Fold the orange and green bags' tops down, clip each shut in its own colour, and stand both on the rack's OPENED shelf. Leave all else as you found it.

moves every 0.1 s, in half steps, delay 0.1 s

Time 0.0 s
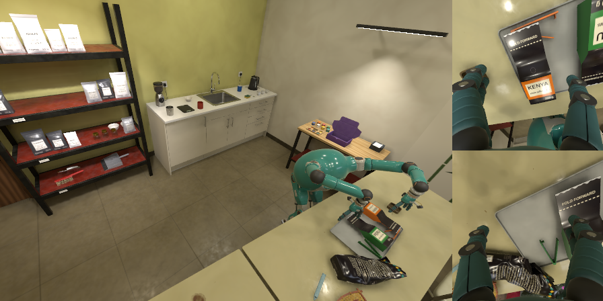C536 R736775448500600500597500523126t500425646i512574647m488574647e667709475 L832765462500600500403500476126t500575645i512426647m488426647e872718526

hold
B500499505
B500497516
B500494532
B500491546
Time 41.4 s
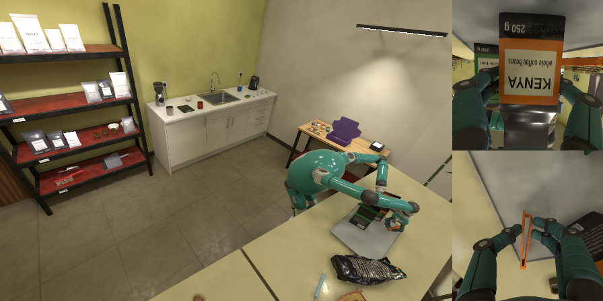C536 R820790443501600499460501592013t500483645i512516646m488511646e747724451 L819787479455534417588500452078t500550645i512455647m488455646e878751593

R468406514503508499500e463446504
R465404516503508499500e459442509
R464404517501510496500e458450507
R463404517501512496500e456456506
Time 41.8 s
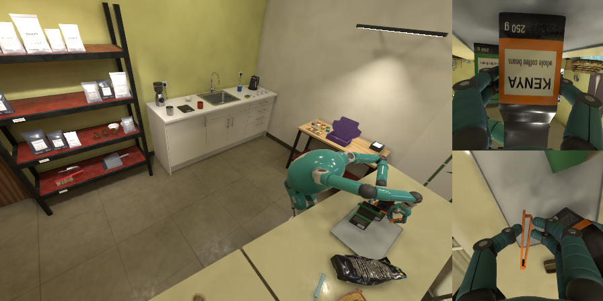C536 R813769446503600500466501594013t500483645i512516646m488511646e738712451 L819787479455534417588500452078t500550645i512455647m488455646e878751593

R460408518501516496500e455458508
R457420528503528492500e443460506
R452438536505538487500e431474498
R453464539503544484500e429496486
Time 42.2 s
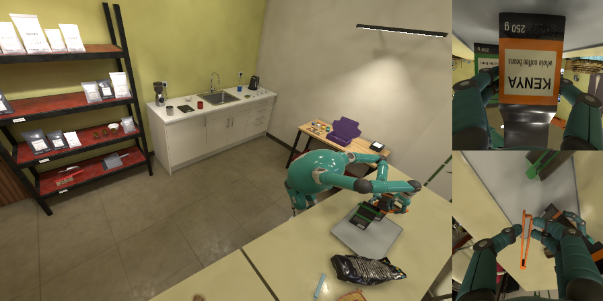C536 R804751452509600500483501598013t500483645i512516646m488511646e727703452 L819787479455534417588500452078t500550645i512455647m488455646e878751593

R460488537501546484500e436510483
R466496537501548484500e443508487
R471496536501548485500e454506493
R485484531499546485500e477500499
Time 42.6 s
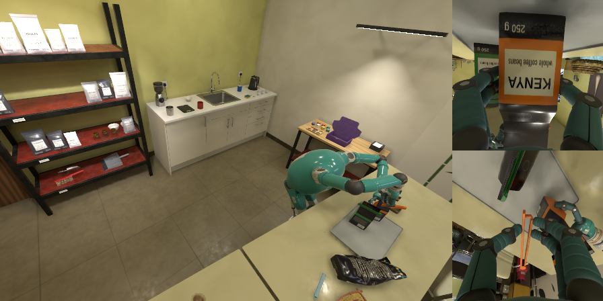C536 R796747460521598496518501598013t500483645i512516646m488511646e712703449 L819787479455534417588500452078t500550645i512455647m488455646e878751593

R504474527496542486500e499496502
R523466518497532490500e520488509
R531466508498522493500e532484513
R522478503499512496500
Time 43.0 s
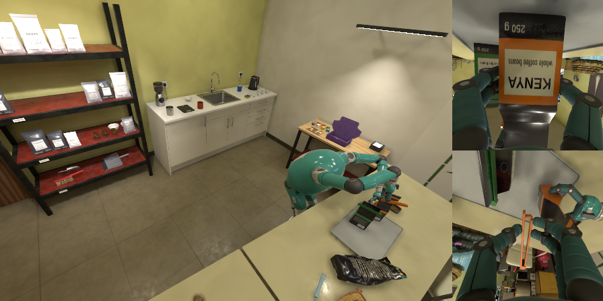C536 R798741465527595487544500590013t500483645i512516646m488511646e711702450 L819787479455534417588500452078t500550645i512455647m488455646e878751593

hold
hold
hold
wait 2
R504502518497496501500e513504500
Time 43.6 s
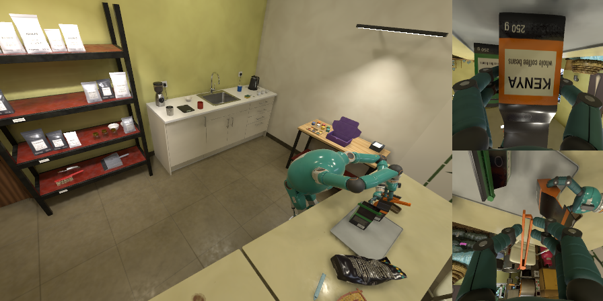C536 R799739465528595486547500588013t500483645i512516646m488511646e714700451 L819787479455534417588500452078t500550645i512455647m488455646e878751593

R509506537495492502500e524508498
R510508546495488502500
R511508548496488501500
R511510548496490501500
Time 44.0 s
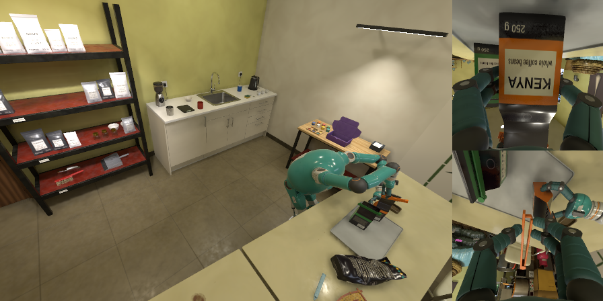C536 R801741473528595484541503591013t500483645i512516646m488511646e718701451 L819787479455534417588500452078t500550645i512455647m488455646e878751592

R510512544496490501500
R510518533
R509522524499496502500
R509522518
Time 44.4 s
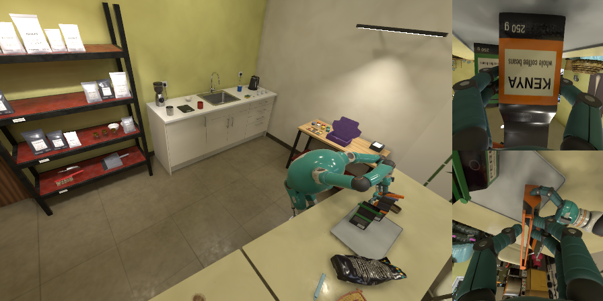C536 R803744482528594483536506593013t500483645i512516646m488511646e723700453 L819787479455534417588500452078t500550645i512455647m488455646e878751592

R507520515
R504512508
hold
hold
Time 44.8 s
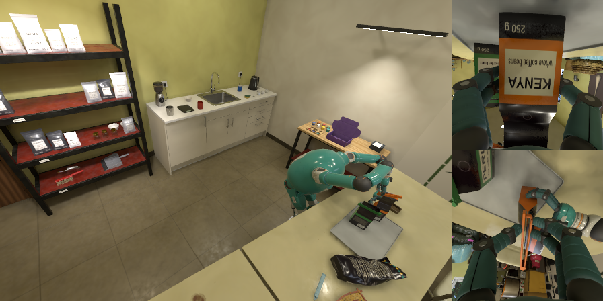C536 R804747484528595483535506593013t500483645i512516646m488511646e725700454 L819787479455534417588500452078t500550645i512455647m488455646e878751593

hold
hold
R504504499502500501500
R507508498502498501500
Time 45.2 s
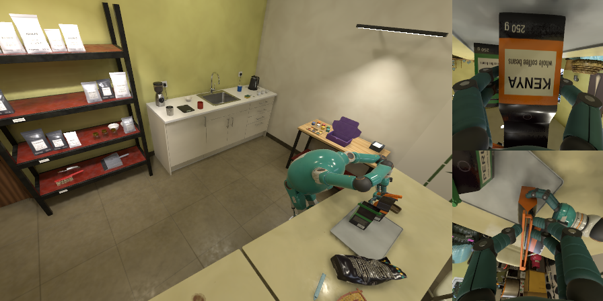C536 R804747484528595484535506594013t500483645i512516646m488511646e725700454 L819787479455534417588500452078t500550645i512455647m488455646e878751593

R505512498502498501500
R503512499
R501514498
R501514498
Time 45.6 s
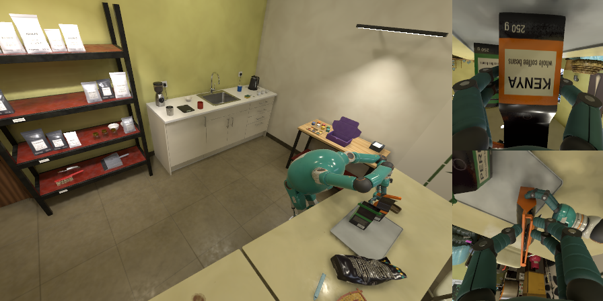C536 R805749484528595485534505594013t500483645i512516646m488511646e726701453 L819787479455534417588500452078t500550645i512455647m488455646e878751592

hold
hold
hold
R500502500497502497500
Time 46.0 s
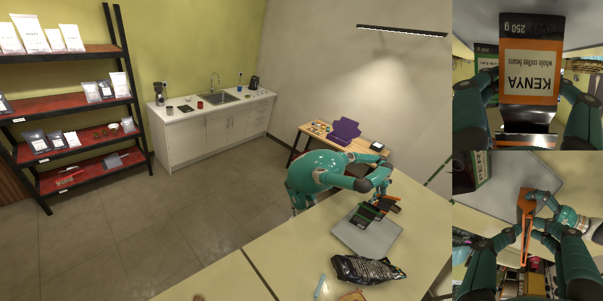C536 R805750484528595485534505594013t500483645i512516646m488511646e726702453 L819787479455534417588500452078t500550645i512455647m488455646e878751592

R503504499493502496500
R503504499491500497500
R503504497492500497500
R508508494497502501500
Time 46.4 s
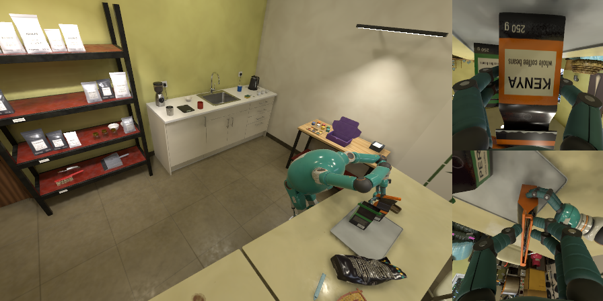C536 R806751484530593480535509593013t500483645i512516646m488511646e726701453 L819787479455534417588500452078t500550645i512455647m488455646e878751592

R513512494502502507500
R515514494504500512500
R510514495507500515500
R508514496507500515500
